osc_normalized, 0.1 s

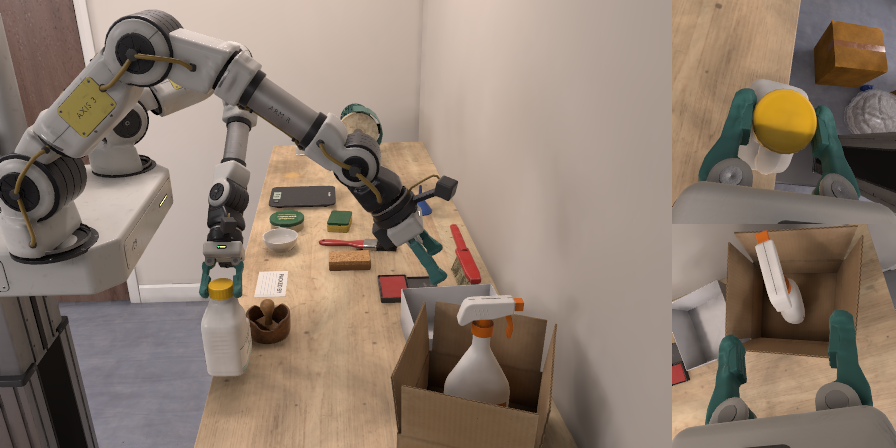R 646 -239 345, 59 -5 -81, -10 -99 -2, 72. L 284 -47 192, -3 -76 -65, -100 3 0, 46. Camera 496 -1027 768, 1 91 -41, 100 -2 -2

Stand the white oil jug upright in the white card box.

[0.000, 0.000, 0.000, 0.000, 0.000, 0.000, -1.00, 0.042, 0.005, 0.106, -0.003, -0.001, 0.098, 0.01]
